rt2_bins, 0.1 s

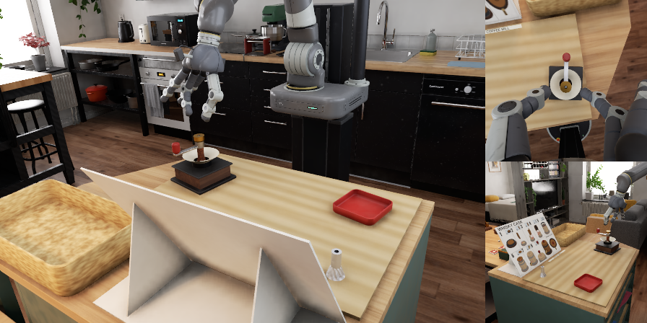R 595 -38 221, 32 -6 -95, -19 -98 -1, 54, tips 0 -41 176, 30 125 157, 0 37 178, -30 125 157. Base. Camera 1361 702 534, -72 -56 -41, -59 80 -6

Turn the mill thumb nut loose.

0 129 128 123 132 142 116 163 128 128 128 128 128 128 128 128 128 128 128 128 128 128 128
